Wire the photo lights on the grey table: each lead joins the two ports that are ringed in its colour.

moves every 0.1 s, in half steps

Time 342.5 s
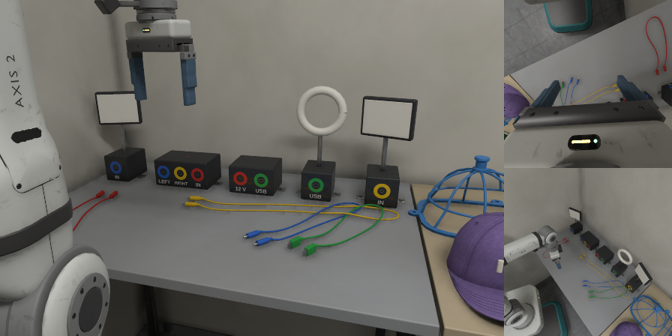C519 R462527419500600500418499557110e447460328

hold
B503500506
B511500521
B521501542
R499502504 B528501559
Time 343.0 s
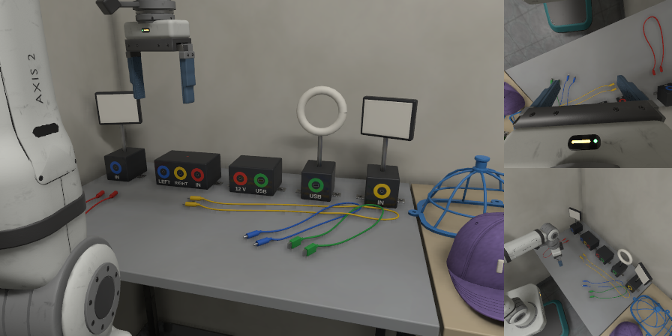C519 R460527425499600501416499554110e449460331

B530501569
B527501569
B519501558
B509502536
hold
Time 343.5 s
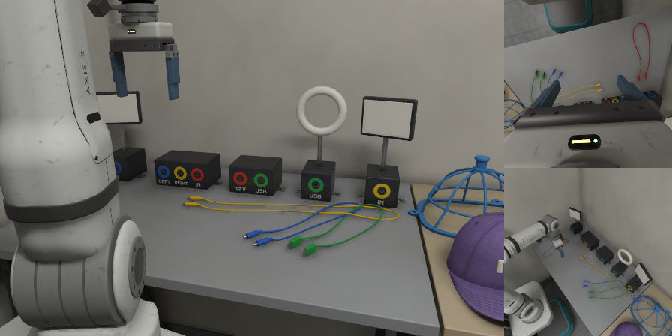C519 R450527435499600500409499541110e453460342

hold
R502500500
hold
hold
hold
R500502500 B500500500
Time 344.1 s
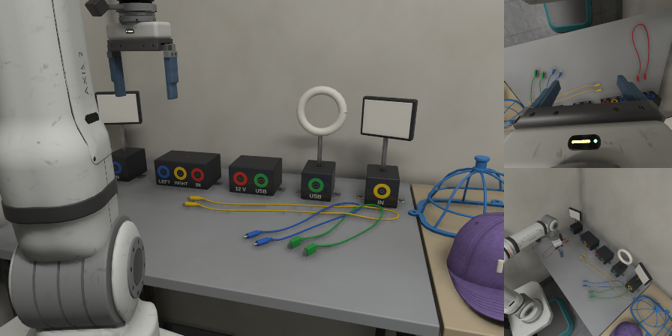C519 R450527434499600500409499541110e453460342

R500510500e500510500
R500524500e500526500
R500540500e500540500
R500550500e500544500
R500554500e500544502
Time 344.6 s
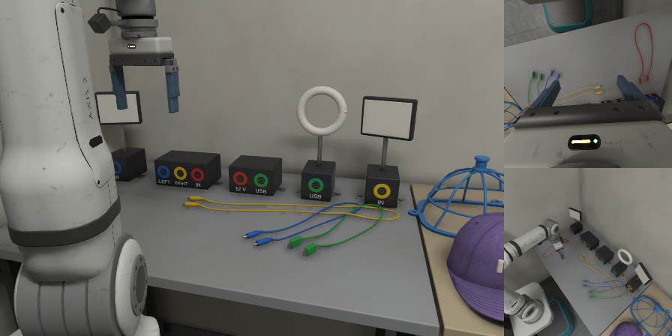C519 R450535434499600500409499541110e453467342

R500550500e500544500
R500544500e500544500
R500540500e500544500
R500540500e500544500
R500540500e500544500
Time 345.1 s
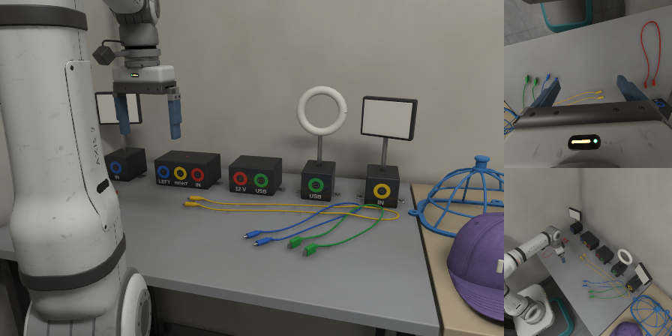C519 R450547434499600500409499541110e453478342

R500530500e500544498
R500514500
hold
hold
hold
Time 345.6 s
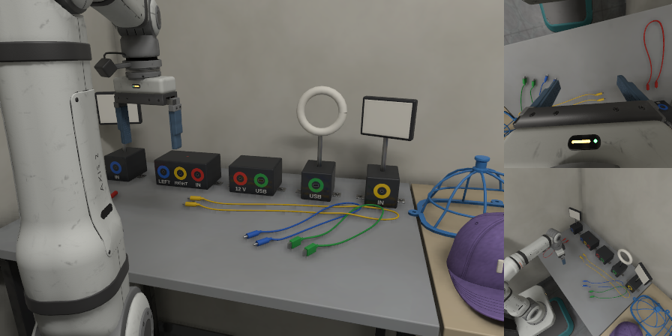C519 R450551434499600500409499541110e453484342

hold
R506512523504488499460
R513526551510474496460
R520540580513462496460
R525546593518454497460
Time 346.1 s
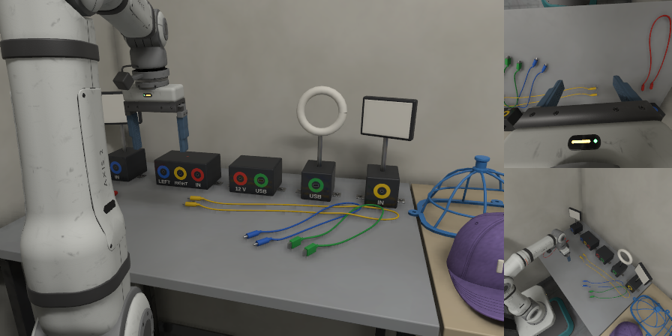C519 R453557446501600507402499522090e453484348

R526552603520448497460
R527554605520446499460
R527552605520446500460
R529552605523446502466
R527552605521446504500
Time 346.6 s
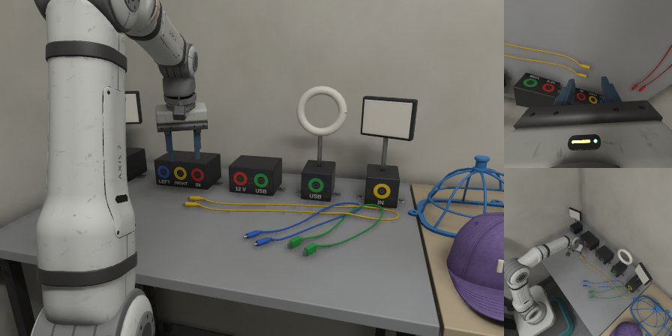C519 R460570473493597524403499474045e456488368

R527552605519448507500
R526548601520452509500
R524544589518456509500
R518534570514464508500
R513524551509474506500
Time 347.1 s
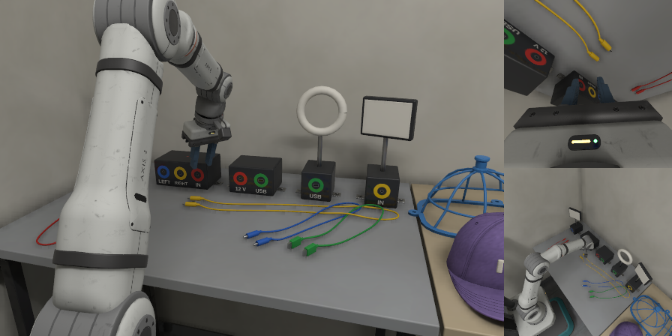C519 R466582495476592531420499440034e463497389

R506510525
R501502508502496502500
hold
hold
R498508486500482500500
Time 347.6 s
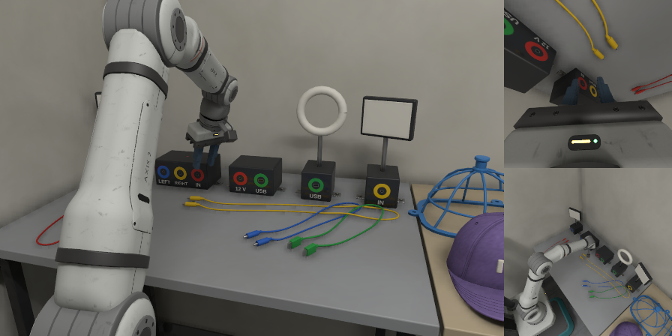C519 R466582497473591531423499436034e464499393

R495516470500462500500
R494524456500444500500
R495528446500432500500
R492532445500430500500
R491534451500436500500
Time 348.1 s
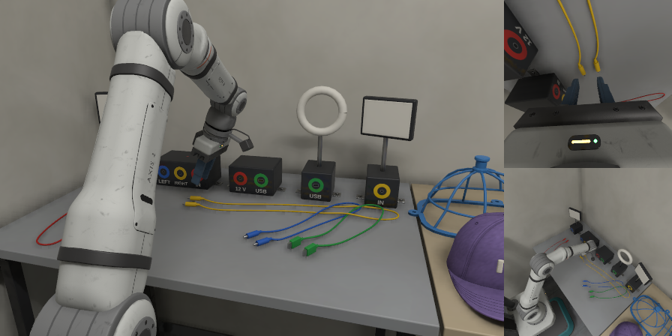C519 R465589485462591514467500406034e466500394

R488538468500454500500
R487538482500474500500
R488526492500488500500
R495508497
hold
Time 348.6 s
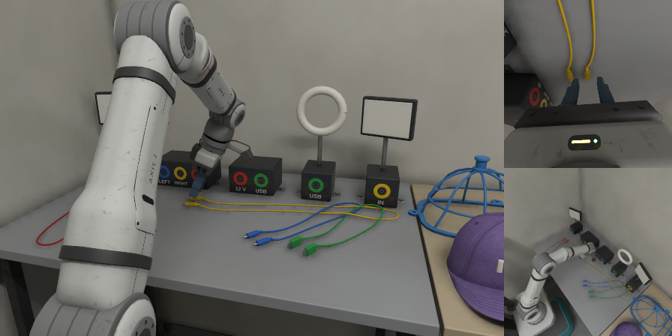C519 R462596482460591507484500401034e467502396

hold
R496512501500504500500
R490524502
R487532504500504500500
R486530502
R490526502500502500500
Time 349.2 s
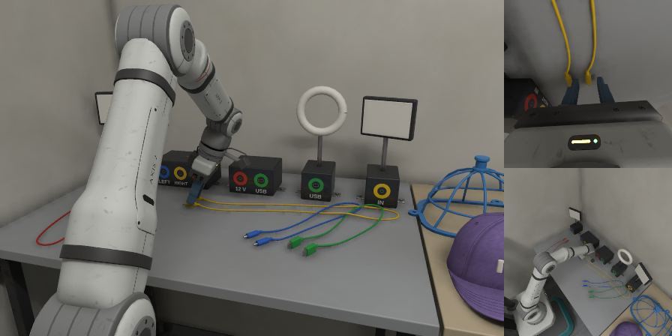C519 R460601482460591508481500402034e466503398

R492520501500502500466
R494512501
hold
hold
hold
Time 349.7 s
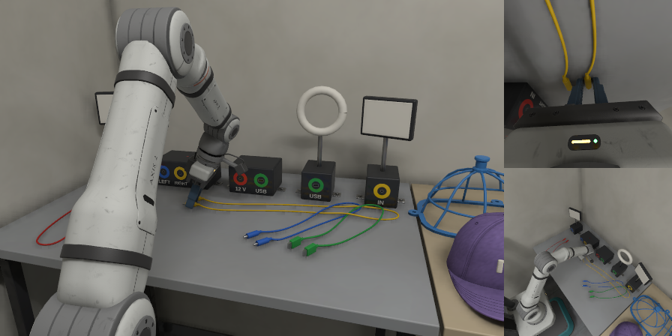C519 R459604483460591508480500402014e466504399

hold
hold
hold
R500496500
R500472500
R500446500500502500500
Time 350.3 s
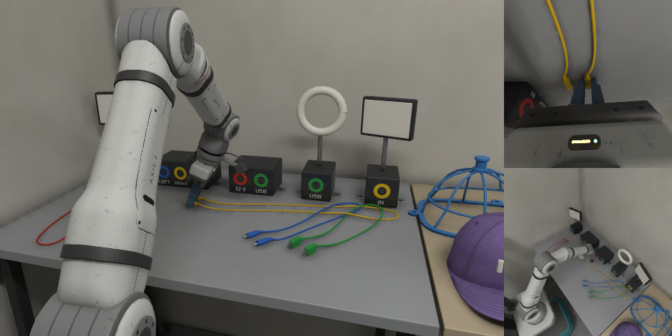C519 R459602483460591508480500402011e466503399

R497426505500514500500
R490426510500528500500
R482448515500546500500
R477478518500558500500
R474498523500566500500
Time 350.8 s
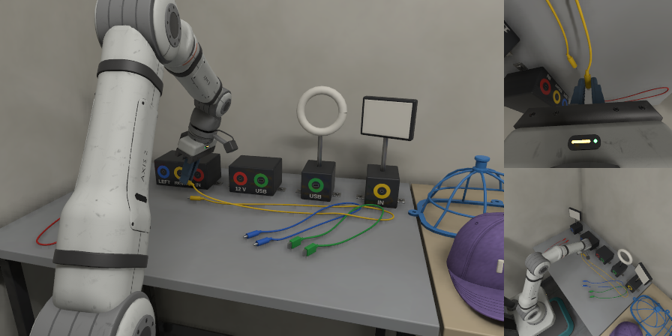C519 R456588485464591519452500412011e462497390

R474500523500568500500
R474502523500568500500
R475502521500566500500
R477502520502562500500
R481500518502558500500
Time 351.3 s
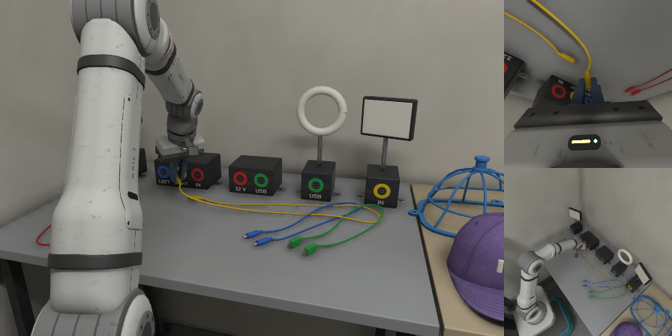C519 R449589491481591536411500454011e456495387

R481500518500554500500
R481502518500550500500
R482502515500548500500
R482500515500548500500
R483502517500550500500
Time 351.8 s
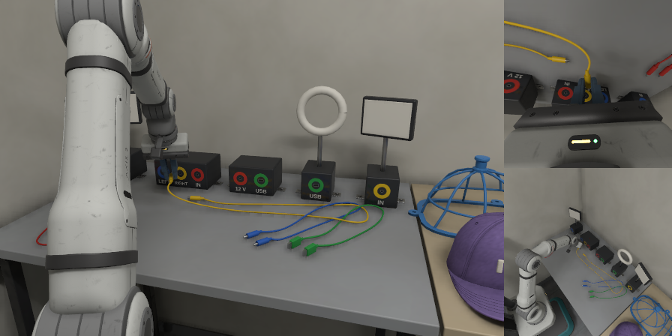C519 R445589495499591540400500497011e451496388

R484506523500550500500
R493512540500544502500
R502520557500534502500
R508524557500520500500
R510518545
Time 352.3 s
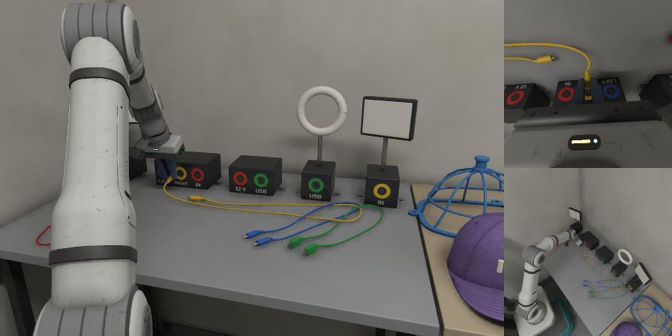C519 R443593506512592538405500530011e447503399

R508508523
hold
hold
hold
R500500500
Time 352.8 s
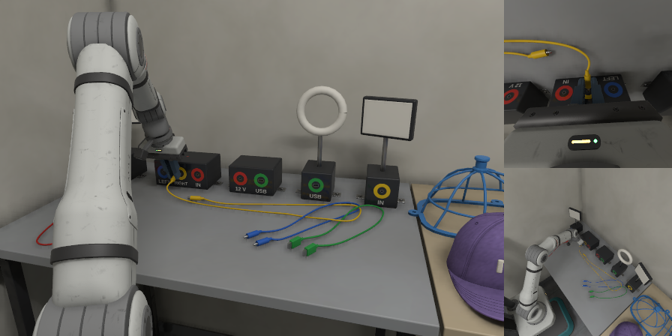C519 R444594509512592538405500531011e447505402

R500500502498500500500
R503500504490500504500
R503500506481500507500
R503500508479500508500
R503502508485500505500
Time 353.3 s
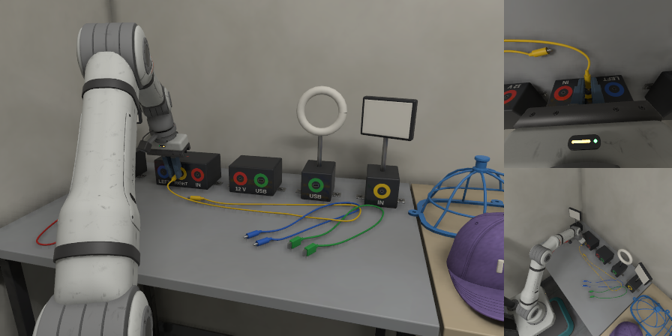C519 R445594511508596527405499530011e448508406

R503500508492500503500
R504500510
R504500513
R505500515
R505498517
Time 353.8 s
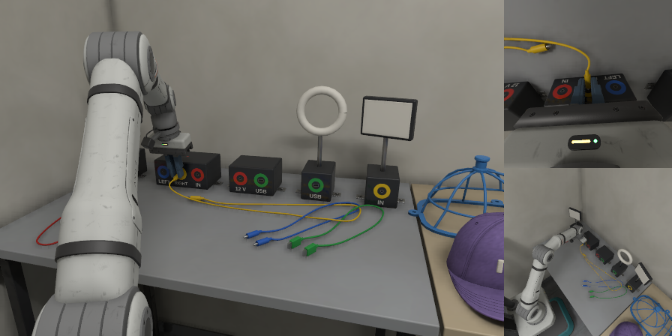C519 R446595512507597524405499531011e449511410

R506498521506498499500
R506498525510498496500
R507500529511500496500
hold
hold
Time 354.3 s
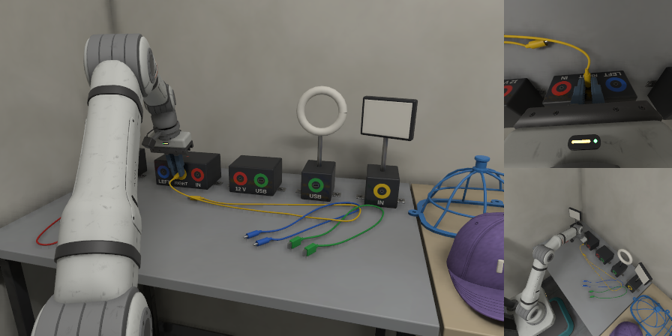C519 R446594514508596526405500530011e448512411

R503500518498500502500
R505500519494500503500
R506500521506500501500
R506502523520500497500
R506500525
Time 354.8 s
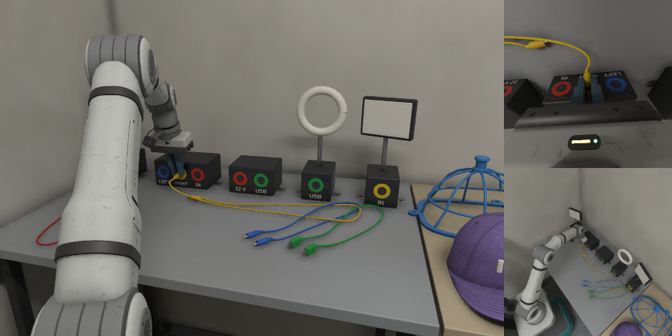C519 R446594514508596526405499531011e449513411

R507500527508500499500
R507500527504500499500
hold
hold
R505500515506500499500
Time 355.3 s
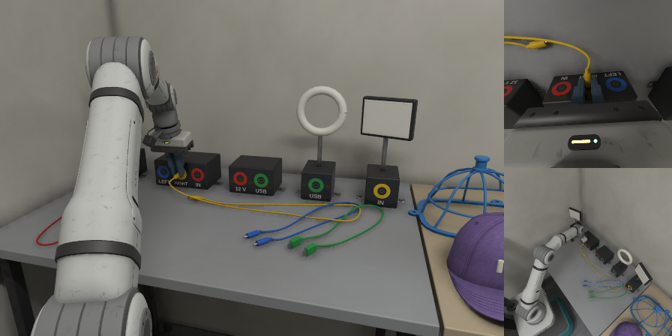C519 R446594514507597523405500531011e449513412

R501500504502500500500
R500500498
R499502492504500499500
R498506490515500495500
R498512488525500492500
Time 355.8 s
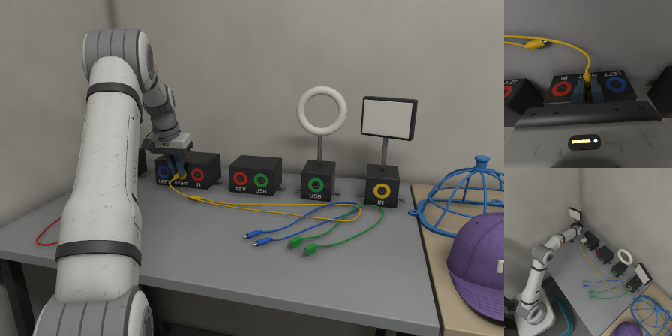C519 R446594514509594532405499531011e448510409

R498512488519498495500
hold
R498512490496500501500
hold
hold
R498516488500500498500
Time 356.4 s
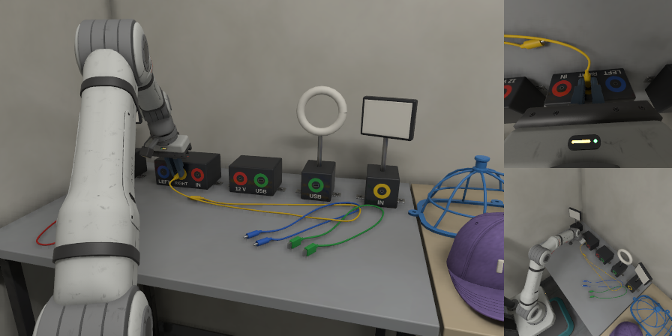C519 R446594514511591539405498530011e448507405

R498518486501500496500
R497520484501500496500
R495522485500500498500
R498520490
R499520496
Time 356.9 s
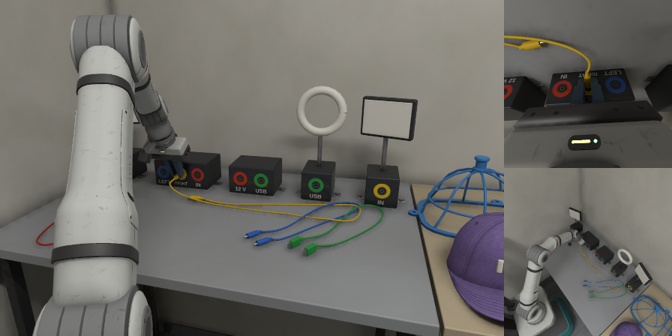C519 R446595513513589544405499530011e447505403

R502520502
R504520510
R507520515498500500500
R507520519502500498500
R508520525506500497500
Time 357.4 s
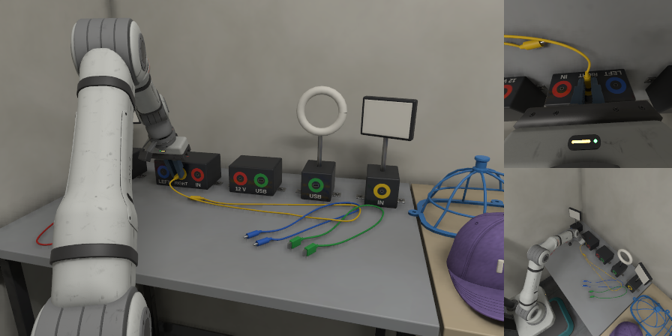C519 R446595514514590542405500530011e447507404

R509518527
R509518527506500499500
hold
hold
R507514515492500503500
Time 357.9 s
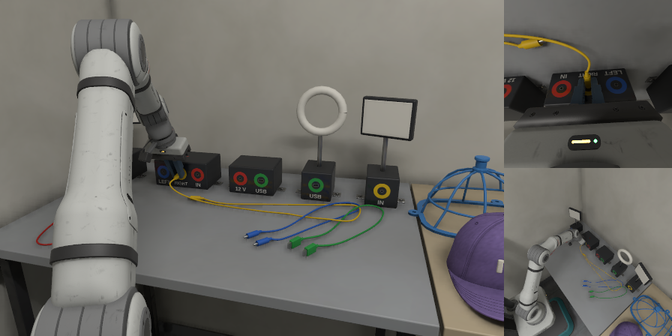C519 R446595514514589542405500531011e447507405

R504512510483500505500
R504512510494500501500
R504514513511500496500
R505514515
R505512515500500502500
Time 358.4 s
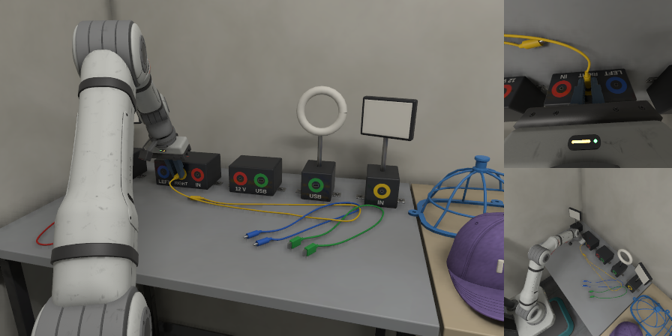C519 R446595514513590541405500531011e447507405

hold
hold
hold
R501512504498500500500
R499512492496500499500
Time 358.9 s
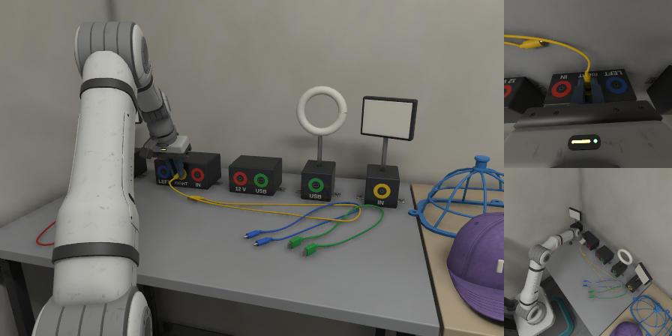C519 R446595514512591538405500531011e447508406

R496512487
R495512481
R494516479502500500500
R494520477508500499500
R494520477504500499500
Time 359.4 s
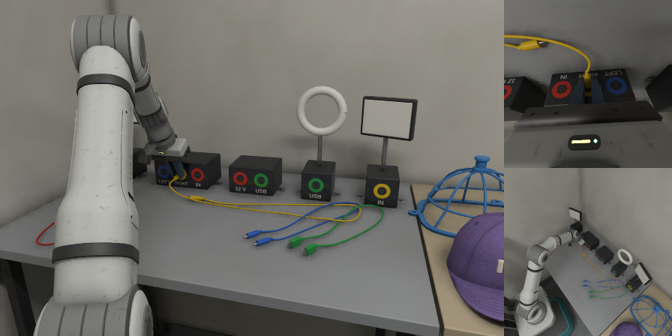C519 R446595514514587547405499530011e447505403

hold
hold
hold
hold
R500500500500500500500
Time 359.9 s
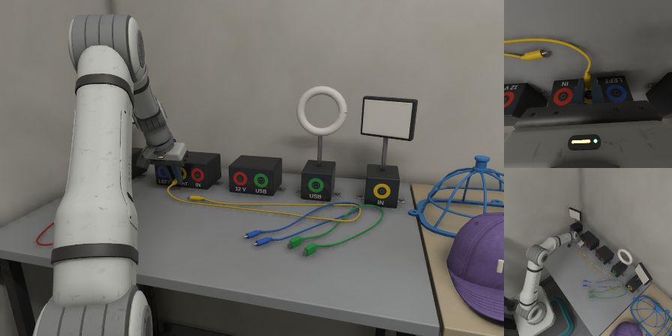C519 R446598511514589543405500531011e447505402

R500498500500500500500
R500496502494500501500
R501494504490500504500
R501494504489500504500
R501496504490498504500
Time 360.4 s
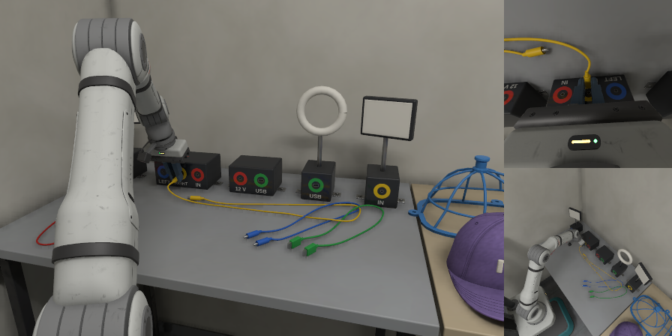C519 R446597512512592538405500530011e447507404

R501498506
R504500510498500502500
R504500513
R507500519
R508500525506500497500
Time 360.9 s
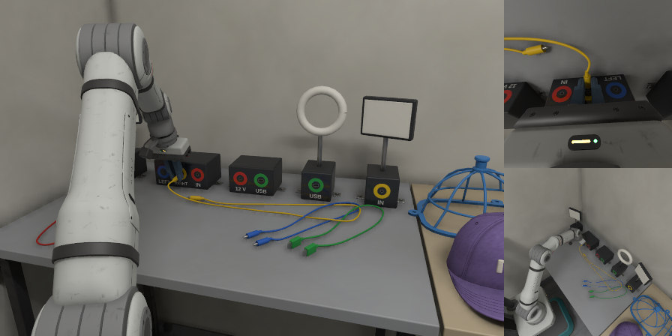C519 R446597512510594534405499530011e448508406

R509500531
R512500536512500498500
R513500538514500498500
hold
R509500527
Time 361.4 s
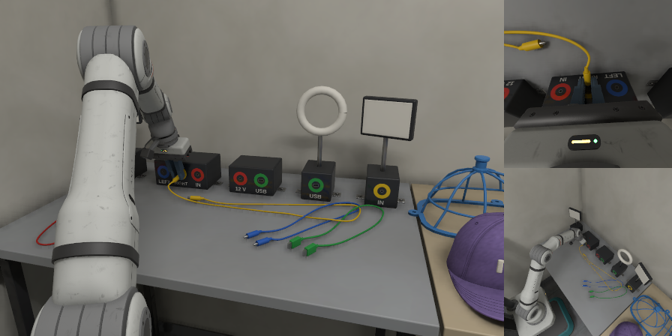C519 R446597514511593536405500530011e448509407

hold
hold
R504504513504500499500
R500506502498500500500
R499508494
R496506490498500500500
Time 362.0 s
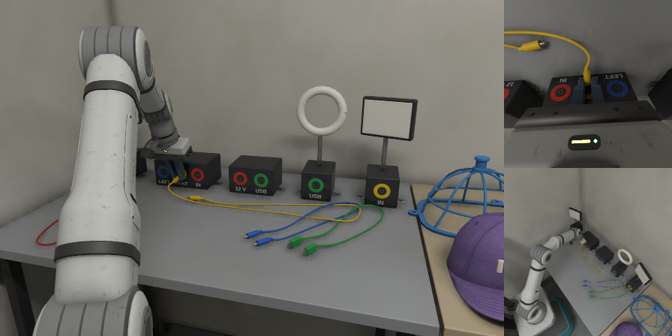C519 R446598514511593535405500530011e448509407

R496492487496500501500
R496484490494500503500
R497488496
hold
R500500500498500500500
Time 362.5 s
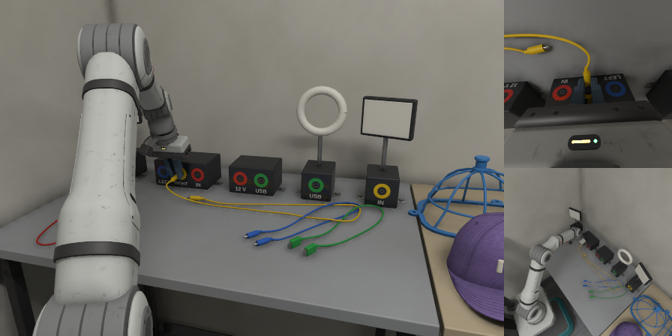C519 R445596512509594532405499530011e448508406

hold
hold
R503496504502502500500
R503492508
R504494511
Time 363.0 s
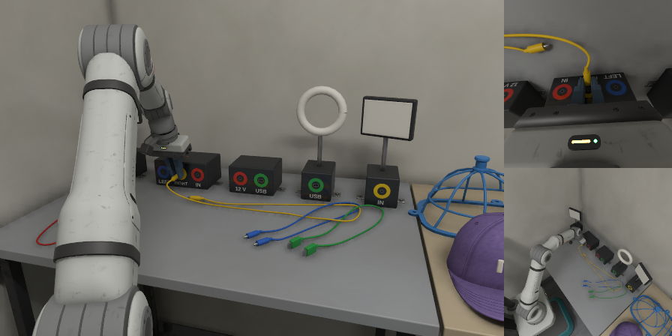C519 R446595513510594532405499531011e448509407

R504498511
R504500513
R505498515
R506498521
R508500525508502499500
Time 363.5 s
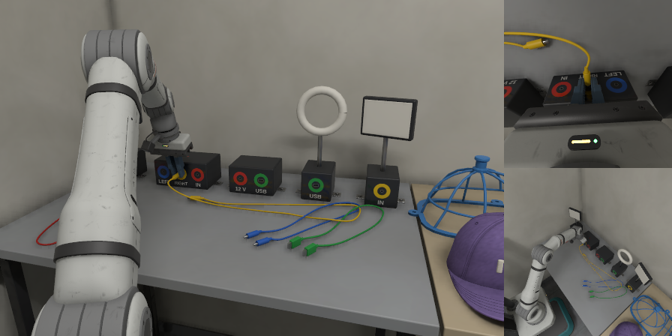C519 R446595514509595530405499531011e448511409

R509500531511502496500
R510500535513500496500
hold
hold
R505500519506500499500
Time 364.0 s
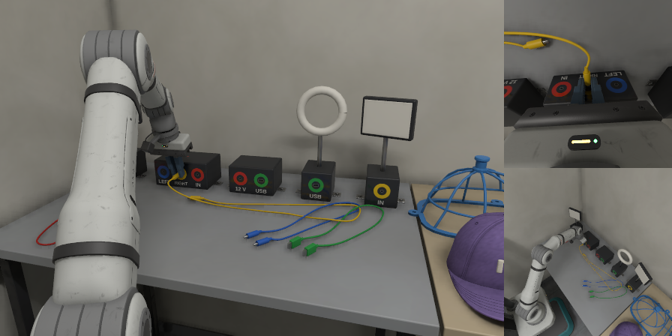C519 R446595514510595530405500531011e448511409

R503498506502500500500
R499500494
R495500485
R491498471502490500500
R486500466500476500500
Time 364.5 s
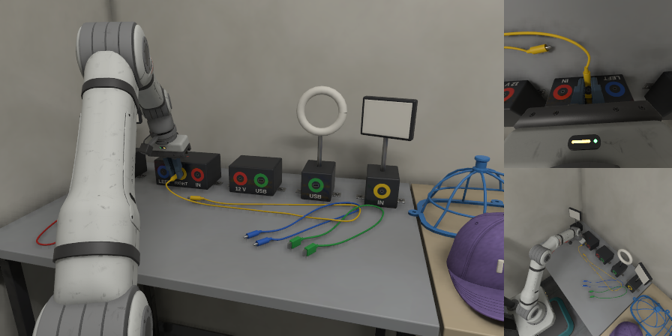C519 R445595510509594532404500526011e448508406

R483514452502462500500
R480532447502456502500
R485544460502468502500
R493546483500484500523
R497532496
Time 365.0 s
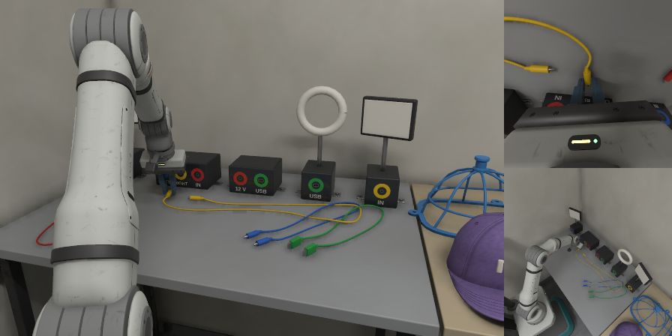C519 R442604502500594535400500501017e449503400

hold
hold
R500500500
hold
hold
R500492498
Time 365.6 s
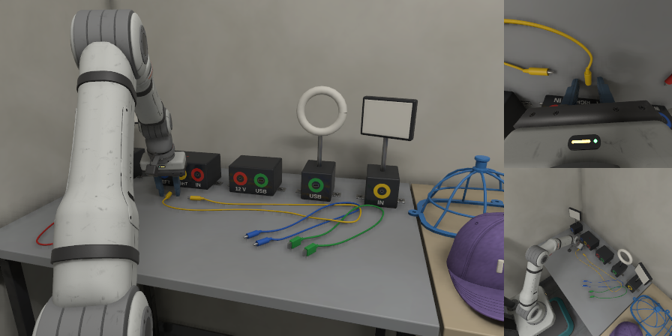C519 R442604502500594534400500501034e449504401

R499484494
R500472490
R500464488
R500464488
R500470488
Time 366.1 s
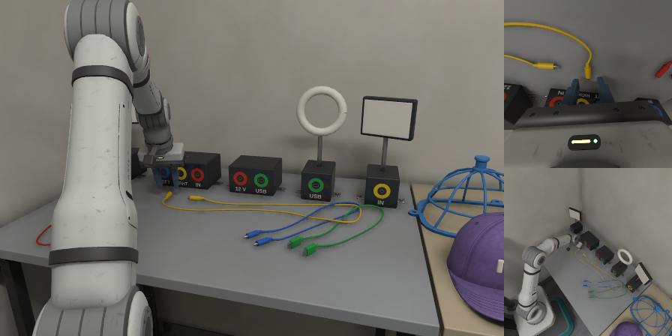C519 R442597499500594535400500501034e449501397

hold
R502494498
hold
hold
R498518490508504501500
